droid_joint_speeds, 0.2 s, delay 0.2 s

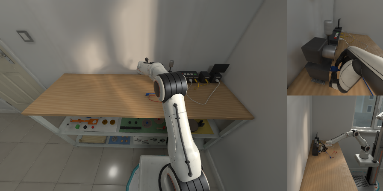R joints -17 39 75 -73 78 122, 810 37 35, 49 -5 -87, -9 -100 1, 11, tips 24 43 155, 25 90 157, 9 62 103, -14 59 89, -31 56 81. Torso joints 365. Base. Camera 23 160 614, 70 2 -71, 3 -100 0

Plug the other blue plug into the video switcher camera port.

[-0.01, -0.07, 0.04, 0.00, 0.03, -0.03, 0.92, 0.000, 0.000, 0.000, 0.000, 0.000, 0.000, 0.000, -0.001, 0.006, 0.000, -0.002, 0.007, 0.003, 0.001, 0.007, 0.000, 0.000, 0.000, 0.00]
